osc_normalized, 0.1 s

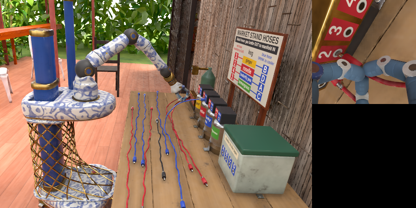R 694 219 51, 62 1 -79, -79 0 -62, 2, tips 0 -8 129, 10 2 134, -9 2 134. Base. Camera 383 -1339 606, 7 93 -36, 100 -4 7

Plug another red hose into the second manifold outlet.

[0.000, 0.009, 0.013, 0.000, 0.000, 0.000, 1.00, 0.000, 0.000, 0.000, 0.000, 0.000, 0.000, 0.000, 0.000, 0.000, 0.000, 0.000, 0.000]
